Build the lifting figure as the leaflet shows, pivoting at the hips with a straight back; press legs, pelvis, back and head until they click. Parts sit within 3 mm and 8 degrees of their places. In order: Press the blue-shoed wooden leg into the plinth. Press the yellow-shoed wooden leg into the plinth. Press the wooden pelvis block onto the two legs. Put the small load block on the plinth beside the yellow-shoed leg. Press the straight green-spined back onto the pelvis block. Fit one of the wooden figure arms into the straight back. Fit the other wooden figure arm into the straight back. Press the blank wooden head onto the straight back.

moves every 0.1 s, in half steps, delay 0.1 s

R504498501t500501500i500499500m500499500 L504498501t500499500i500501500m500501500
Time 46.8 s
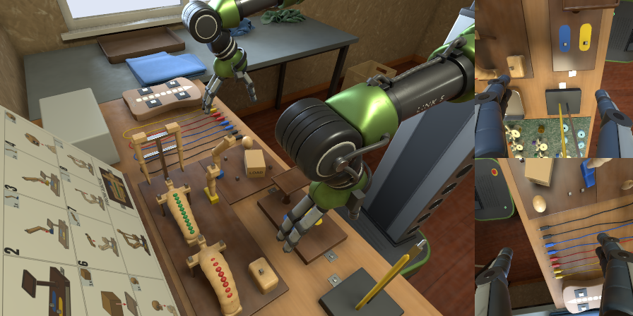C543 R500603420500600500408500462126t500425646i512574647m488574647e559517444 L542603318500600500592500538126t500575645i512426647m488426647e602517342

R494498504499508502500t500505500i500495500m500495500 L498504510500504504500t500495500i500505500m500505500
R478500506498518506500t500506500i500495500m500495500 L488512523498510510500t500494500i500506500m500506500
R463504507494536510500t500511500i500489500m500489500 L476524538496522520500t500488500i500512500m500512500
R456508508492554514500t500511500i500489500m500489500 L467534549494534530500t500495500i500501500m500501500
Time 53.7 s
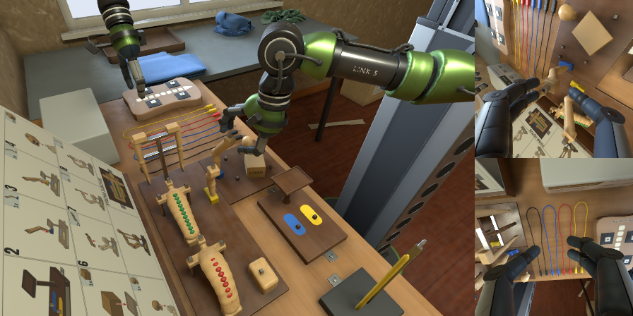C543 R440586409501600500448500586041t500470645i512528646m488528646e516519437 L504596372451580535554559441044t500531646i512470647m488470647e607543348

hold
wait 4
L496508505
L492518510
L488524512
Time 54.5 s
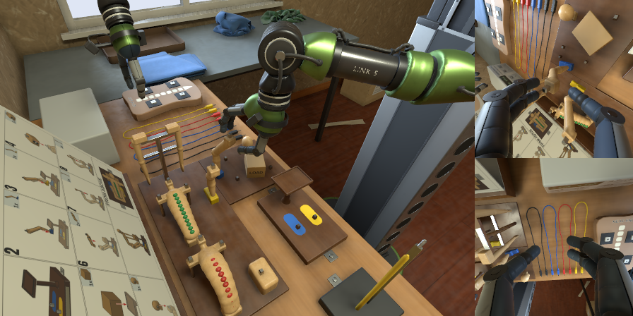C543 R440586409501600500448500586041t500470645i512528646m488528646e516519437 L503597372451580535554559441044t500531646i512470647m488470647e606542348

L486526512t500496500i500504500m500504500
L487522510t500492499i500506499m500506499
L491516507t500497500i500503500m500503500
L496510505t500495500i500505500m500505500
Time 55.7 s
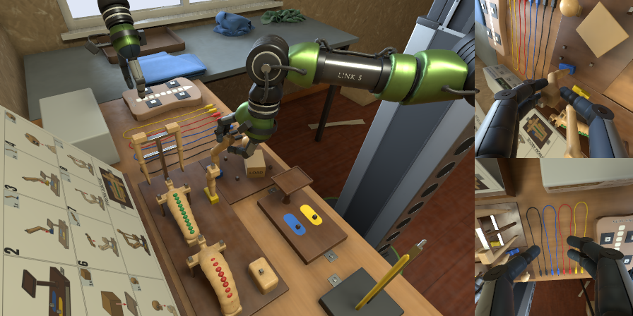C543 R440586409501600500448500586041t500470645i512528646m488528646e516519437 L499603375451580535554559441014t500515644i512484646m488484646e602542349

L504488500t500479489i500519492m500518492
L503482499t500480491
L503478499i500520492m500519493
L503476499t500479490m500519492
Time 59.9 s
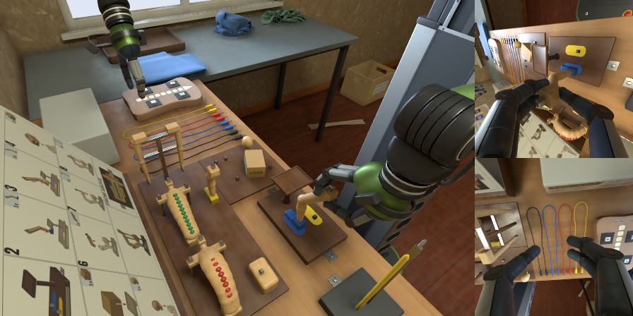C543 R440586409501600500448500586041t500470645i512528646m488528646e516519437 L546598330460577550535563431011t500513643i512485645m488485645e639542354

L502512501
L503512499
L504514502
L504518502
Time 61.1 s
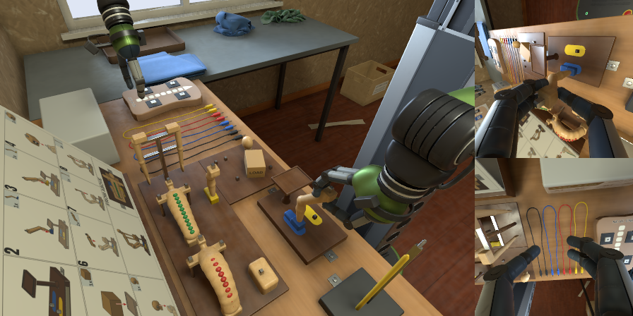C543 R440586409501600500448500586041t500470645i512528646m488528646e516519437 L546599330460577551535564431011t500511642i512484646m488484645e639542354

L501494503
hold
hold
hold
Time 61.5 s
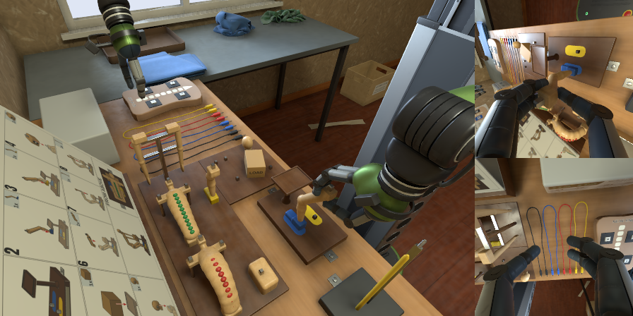C543 R440586409501600500448500586041t500470645i512528646m488528646e516519437 L546598330460577550535563431011t500511642i512484646m488484645e639542354

L503498499
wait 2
L502494501
L502492501
L502492501
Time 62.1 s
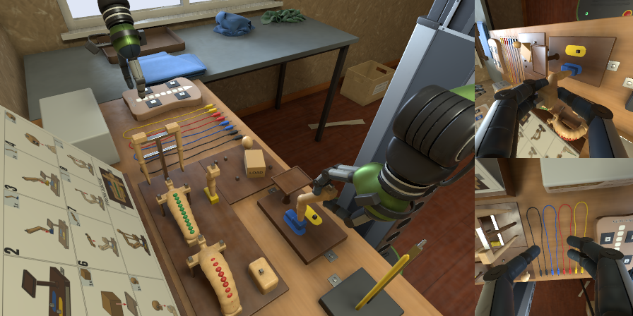C543 R440586409501600500448500586041t500470645i512528646m488528646e516519437 L546597330460577550535563431011t500511642i512484646m488484645e639542354

hold
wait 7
L503500499
L505506498501502503500
L505510498
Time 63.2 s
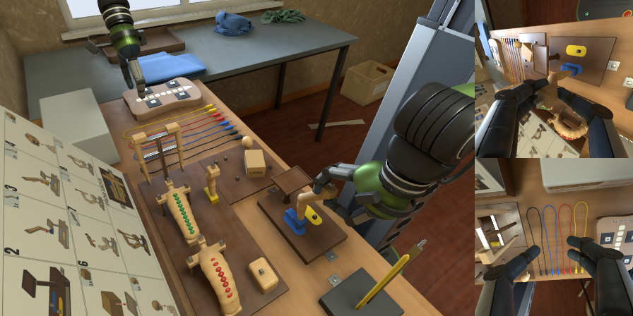C543 R440586409501600500448500586041t500470645i512528646m488528646e516519437 L546597330460577551535563431011t500511642i512484646m488484645e639542354

L504512500
L502512501
L502512501
L502512501
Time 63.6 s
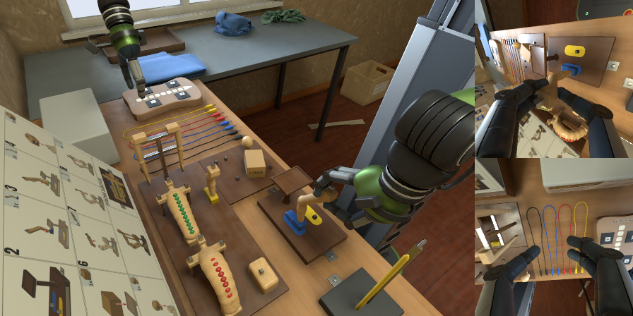C543 R440586409501600500448500586041t500470645i512528646m488528646e516519437 L547599330460576551534564431011t500511642i512484646m488484645e639542355

L502510501
L503510499
L503508499
L503506499
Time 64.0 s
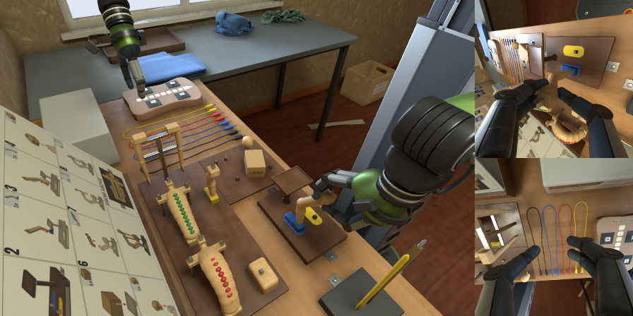C543 R440586409501600500448500586041t500470645i512528646m488528646e516519437 L547601330460576551533564431010t500511642i512484646m488484645e639542355

L502506501
L502508501
L502510501
L502512501
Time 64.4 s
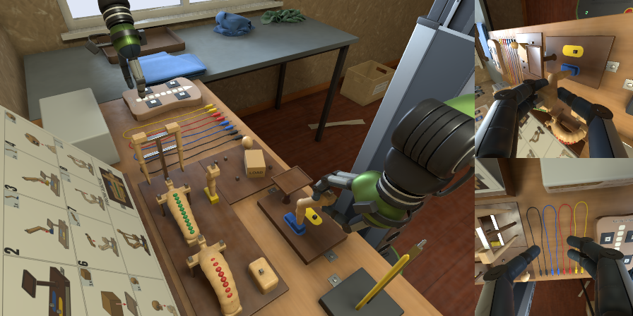C543 R440586409501600500448500586041t500470645i512528646m488528646e516519437 L547602330460576551533564431010t500511642i512483646m488484645e639542355

L503512503
L503514503
L503514503
L502500501
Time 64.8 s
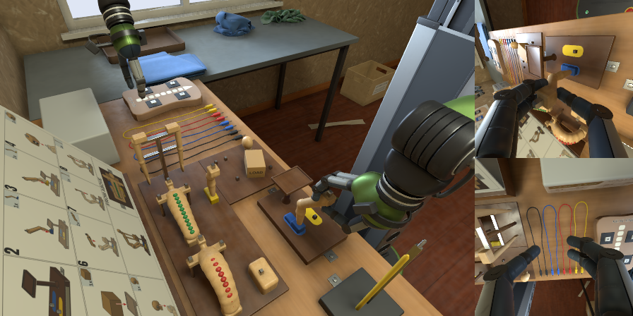C543 R440586409501600500448500586041t500470645i512528646m488528646e516519437 L547602330459576551533565431010t500510641i512483646m488483645e639542355

hold
hold
L502500501500500500500
hold
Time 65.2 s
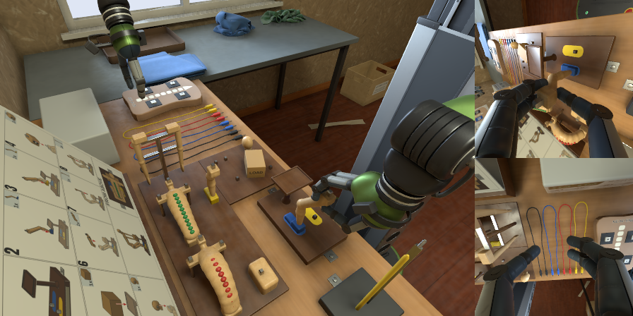C543 R440586409501600500448500586041t500470645i512528646m488528646e516519437 L547602330460576552533564431010t500511642i512483646m488483645e639542355

hold
L504498502
L504494502
hold
hold
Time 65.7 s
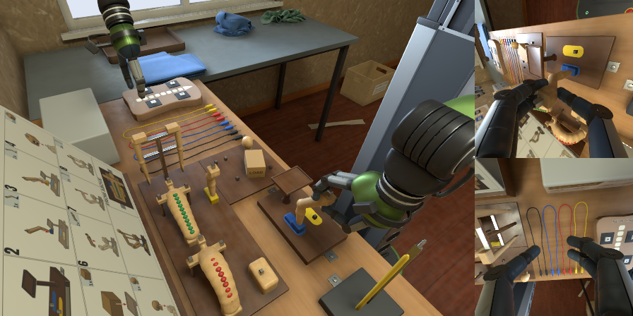C543 R440586409501600500448500586041t500470645i512528646m488528646e516519437 L547602330460576551533564431010t500511642i512483646m488484645e639542355

hold
L502496501500500500500
Lt500478488i500521491m500520491
hold
Lt500488494i500511496m500511496
L503498499t500501500i500501500m500501500
Lt500501500i500499500m500499500
Lt500502500i500497500m500497500
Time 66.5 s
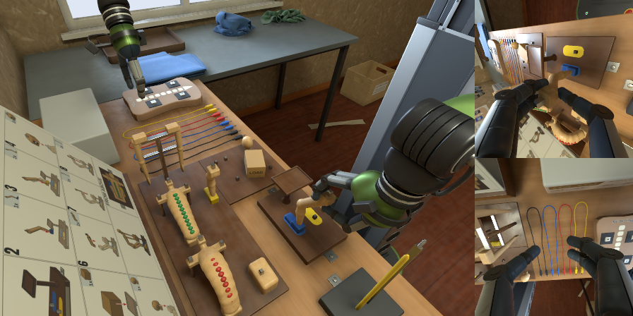C543 R440586409501600500448500586041t500470645i512528646m488528646e516519437 L547601330460576551533564431013t500513642i512483646m488483646e639542355

L507492494t500503500i500497500m500496500
L514478486t500509501i500492500m500492500
L514460478498502499500t500514502i500488500m500488500
L508442471496508500500i500488500m500488500
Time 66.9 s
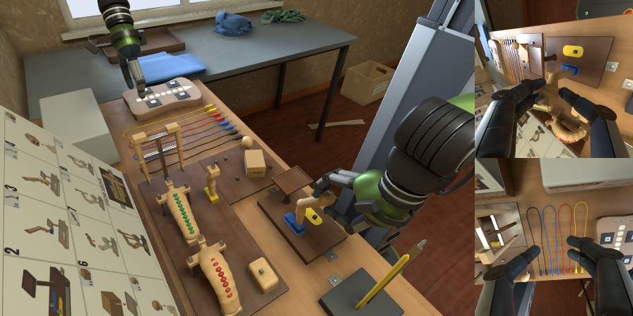C543 R440586409501600500448500586041t500470645i512528646m488528646e516519437 L548599329460576551533564431027t500520643i512476647m488475646e639542355

L476438475494516500500t500508502i500492499m500492500
L431450489493522497500t500504501i500498500m500499500
L390470509495524496500i500502500m500502500
L369490528498522495500m500503500
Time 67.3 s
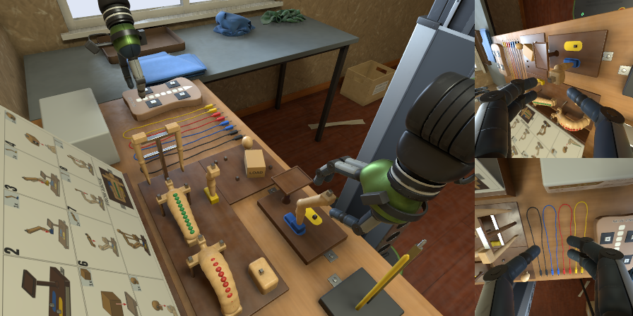C543 R441586409501600500448500586041t500470645i512528646m488528646e516519437 L541590325466578552527561426046t500530645i512467646m488467646e629543349

L363500543500520496500t500501500
L366504553502520496500
L370504557502518496500i500501500
L375506556502516496500
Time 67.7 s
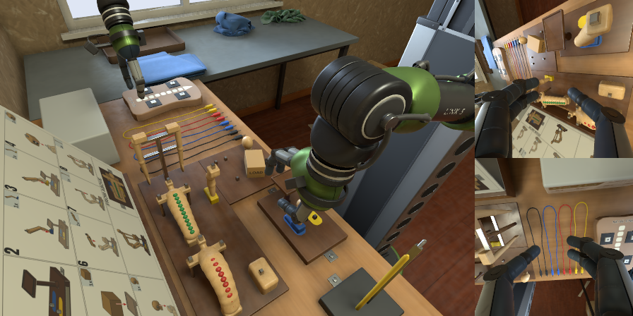C543 R440586409501600500448500586041t500470645i512528646m488528646e516519437 L517590332475579556519561423044t500531645i512469646m488470646e608543341

L387512553502514496500
L405516545500512496500
L428520537499510497500
L453522530
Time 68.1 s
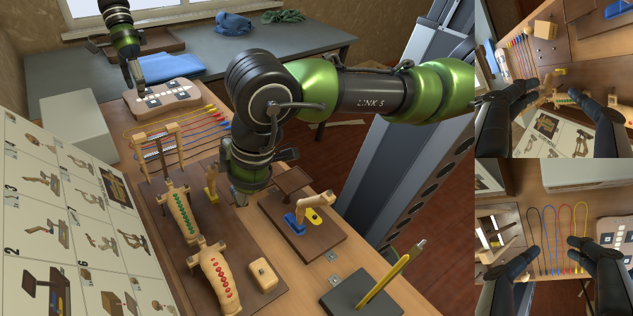C543 R440586409501600500448500586041t500470645i512528646m488528646e516520437 L498593341483580558514560422044t500531645i512470646m488470646e589538339

L473520523500504500500
hold
hold
hold
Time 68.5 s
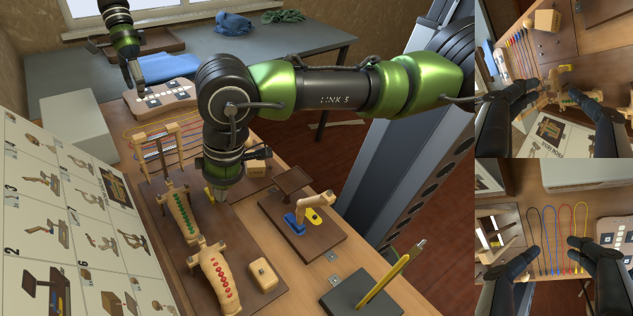C543 R440586409501600500448500586041t500470645i512528646m488528646e516520437 L493596345485580558513560421044t500531645i512470646m488470646e585536339

hold
hold
hold
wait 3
L501510509
